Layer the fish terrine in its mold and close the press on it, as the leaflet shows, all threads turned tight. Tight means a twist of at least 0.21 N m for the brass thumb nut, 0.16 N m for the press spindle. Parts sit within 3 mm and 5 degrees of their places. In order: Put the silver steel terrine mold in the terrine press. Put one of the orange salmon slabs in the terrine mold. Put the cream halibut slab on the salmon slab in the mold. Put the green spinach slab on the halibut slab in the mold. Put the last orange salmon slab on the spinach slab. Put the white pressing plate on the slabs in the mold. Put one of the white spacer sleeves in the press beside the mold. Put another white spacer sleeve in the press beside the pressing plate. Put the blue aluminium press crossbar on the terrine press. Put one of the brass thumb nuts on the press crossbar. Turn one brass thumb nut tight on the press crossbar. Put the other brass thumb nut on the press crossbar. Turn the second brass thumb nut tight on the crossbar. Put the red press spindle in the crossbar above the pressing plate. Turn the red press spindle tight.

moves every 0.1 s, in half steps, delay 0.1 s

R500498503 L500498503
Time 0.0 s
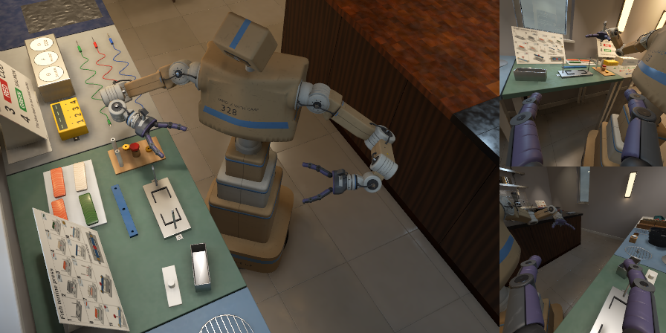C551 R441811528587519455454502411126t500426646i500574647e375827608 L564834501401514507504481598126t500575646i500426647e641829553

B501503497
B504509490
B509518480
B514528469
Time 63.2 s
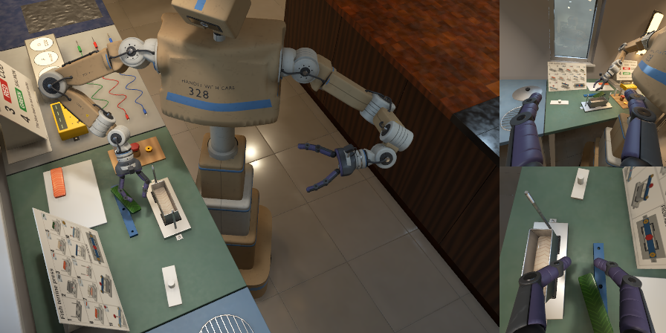C551 R408848492522582447409497458035t500474646i500525647e346759546 L554770468401514490487481597126t500575646i500426647e619766530

R454518550491478508500i500511500
R436536566488474508500
R424550577485472508500
R421556580485470508500
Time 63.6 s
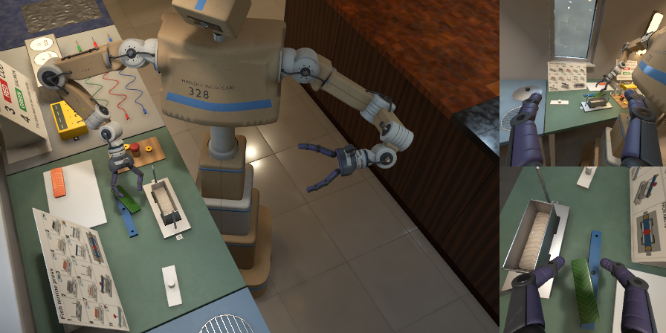C551 R398853503525580446418489445056t500463646i500536647e344756554 L554770468401514490487481597126t500575646i500426647e619766530

R428556575488472508500
R437554567489478507500
R457544547492486503500
R474530530496492502500
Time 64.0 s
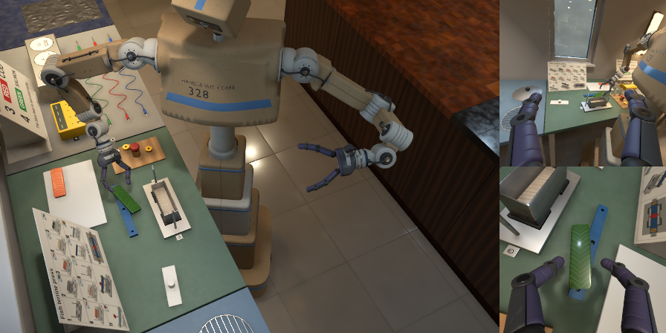C551 R385864516531577445429480433057t500463646i500537647e345757559 L554770468401514490487481597126t500575646i500426647e619766530

R488516514499496502500
hold
hold
hold
R501508498499500504500
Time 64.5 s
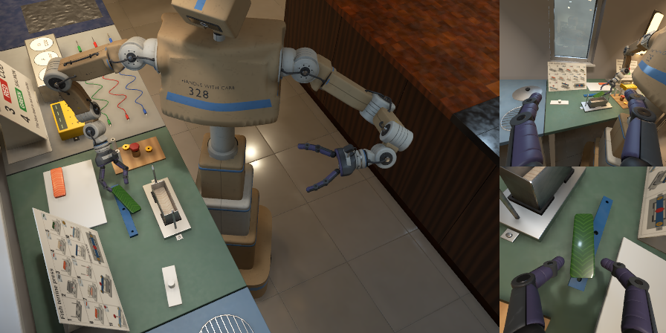C551 R381868520533577444432478430057t500463646i500537647e346761559 L554770468401514490487481597126t500575646i500426647e619766530

R501518496498500509500
R501526493499500507500
R501526493500500506500
R502524491
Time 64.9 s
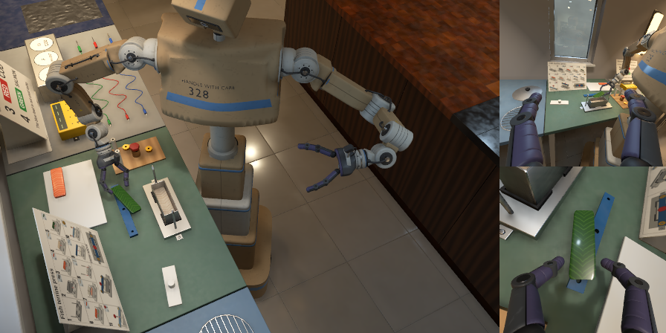C551 R382872519530577444433475430057t500463646i500537647e347764558 L554770468401514490487481597126t500575646i500426647e619766530

R502518494
hold
R500502500
R500500500
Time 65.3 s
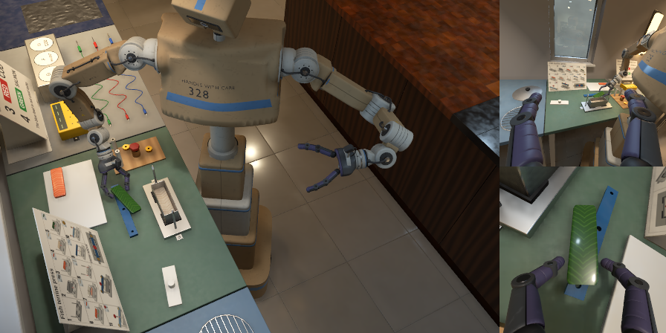C551 R382876517529578444433475430057t500463646i500537647e348767557 L554770468401514490487481597126t500575646i500426647e619766530

Rt500499500
Rt500506500i500494500
Rt500503500i500496500
Rt500512498i500482496
Rt500522494i500467489
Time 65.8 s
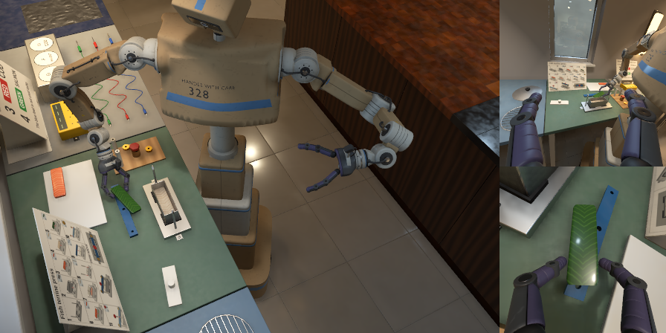C551 R382876517529578444433475430050t500467646i500533647e348768556 L554770468401514490487481597126t500575646i500426647e619766530

Rt500530489i500459482
Ri500463483
Rt500530489i500462483
hold
hold
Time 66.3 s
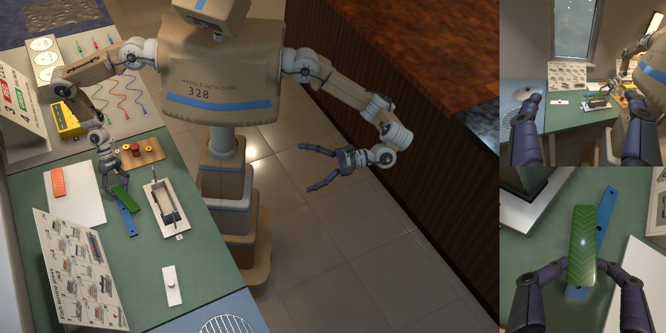C551 R382876517529578444433475430037t500472645i500526645e348768556 L554770468401514490487481597126t500575646i500426647e619766530

Rt500527490i500463484
Rt500525490i500464484
Rt500525491i500465485
Rt500524492i500466486
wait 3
R500494503t500523492i500468487
R500480503
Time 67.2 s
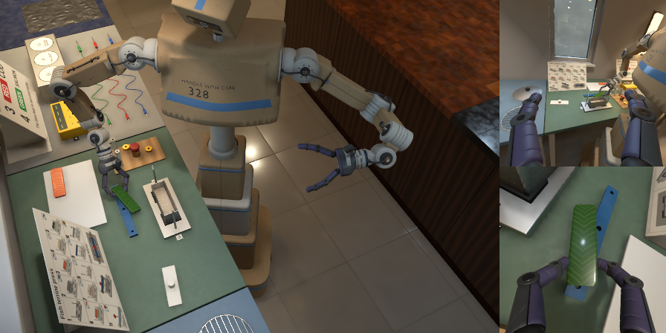C551 R382876517529578444433475430037t500472645i500526645e348768557 L554770468401514490487481597126t500575646i500426647e619766530

R500464503i500469488
R500456500
R500458500
R500474503t500522492
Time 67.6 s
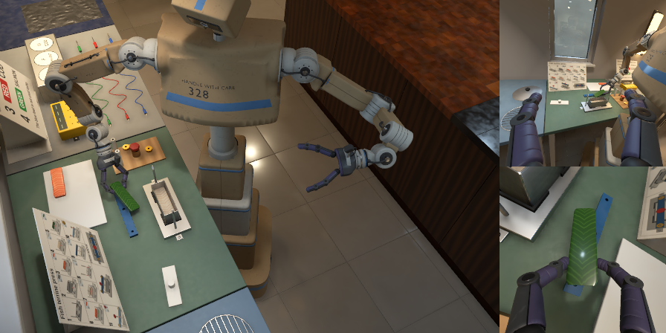C551 R382869517528578444433475430037t500472645i500526646e346762558 L554770468401514490487481597126t500575646i500426647e619766530

R500488503
R500496503
hold
R499494502
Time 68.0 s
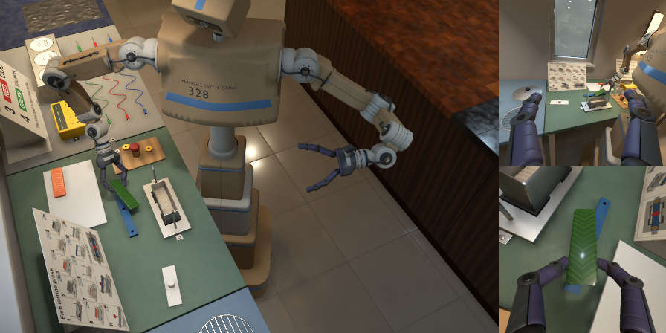C551 R382867517529578444433475430037t500472645i500526646e345760559 L554770468401514490487481597126t500575646i500426647e619766530

R498480499503494503500
R495460496508486507500
R492440488515472516500
R486428483522460524500
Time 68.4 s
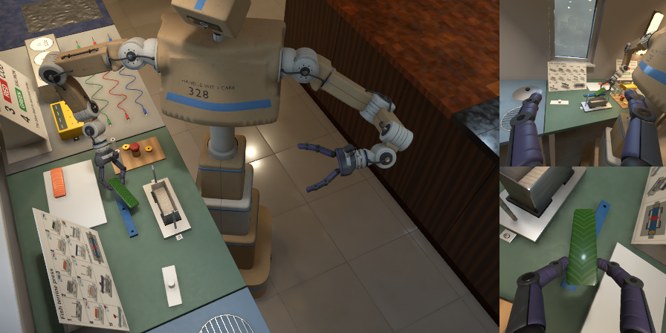C551 R381862517529581449438475425037t500472645i500526646e344755560 L554770468401514490487481597126t500575646i500426647e619766530

R481430476525452532500
R477442475524450536500
R474454472521448539500
R471462470517448541500
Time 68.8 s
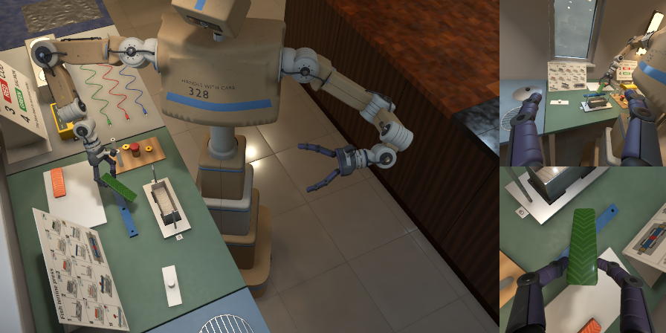C551 R377850512522593472472478407037t500472645i500526646e342742563 L554770468401514490487481597126t500575646i500426647e619766530

R471470470513448543500
R471476470509448545500
R472480468503448545500
R472486468498450546500e509518447
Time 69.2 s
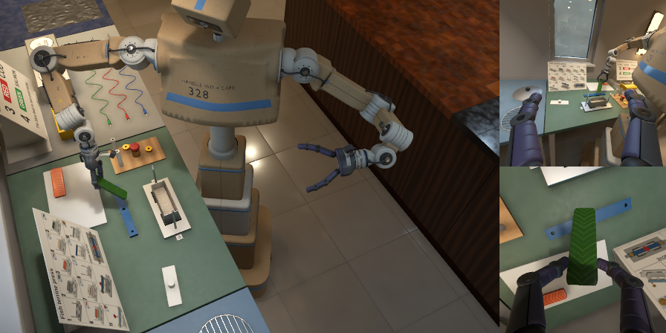C551 R371845507504598483508483402037t500472645i500526646e342744555 L554770468401514490487481597126t500575646i500426647e619766530

R471490470495450546500
R471490470491450545500
R471494472486448544500
R471498472482448540500
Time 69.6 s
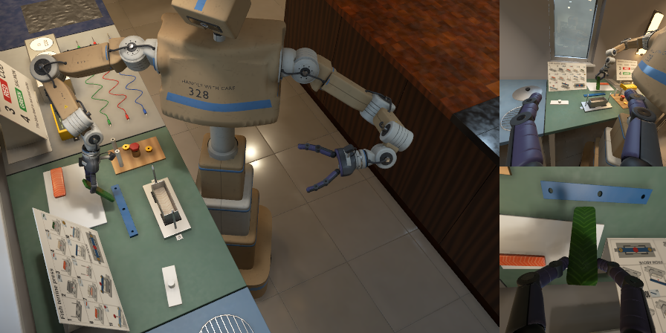C551 R365843500481595477546488412037t500472645i500526646e343747548 L554770468401514490487481597126t500575646i500426647e619767530

R471502475479454534500
R474502478477458530500
R473502479477460527500
R472502481476462524500
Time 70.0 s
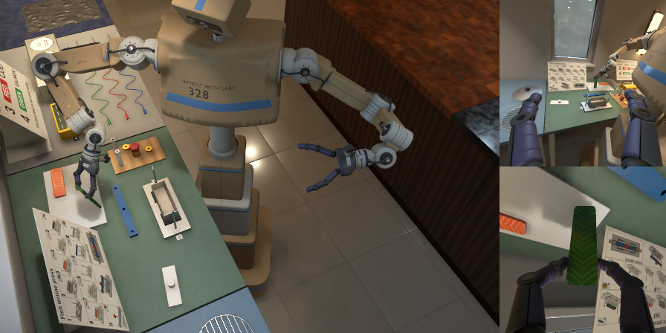C551 R359843494469585457574493434037t500472645i500526646e343748553 L554770468401514490487481597126t500575646i500426647e619766530

R469500481473464522500
R467504480469462521500
R466508479466458521500
R470508480469462518500
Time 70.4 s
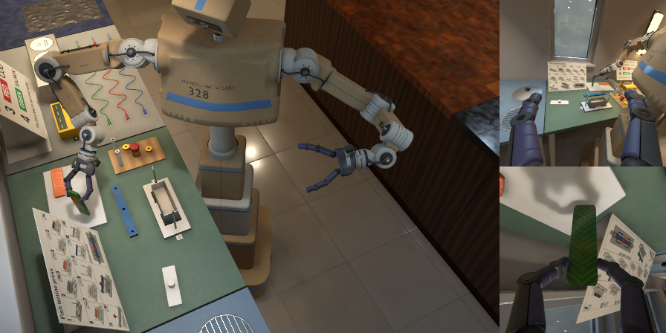C551 R354844489471571436590497456037t500472645i500526646e343751557 L554770468401514490487481597126t500575646i500426647e619766530

R479510485477474512500
R487508491488486505500
hold
R500498503497500500500
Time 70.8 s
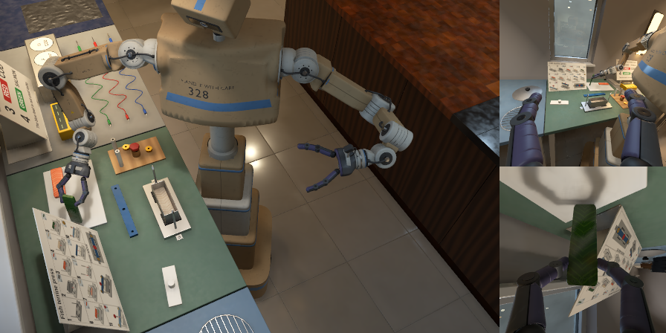C551 R349847485480558421597500475037t500472645i500526646e344756556 L554770468402514490487481597126t500575646i500426647e619766530

hold
hold
hold
R500506500t500520493i500472490
R502514501t500518494i500475492
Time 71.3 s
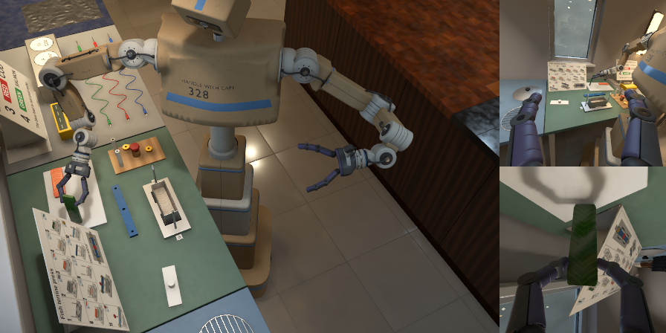C551 R349847485480557420597500475037t500472645i500526646e344757556 L554770468401514490487481597126t500575646i500426647e619766530

R503514508t500517495i500477493
R503510515502500501500t500516495i500478493
R505506522t500515496i500479494
R506504524t500514496i500480494
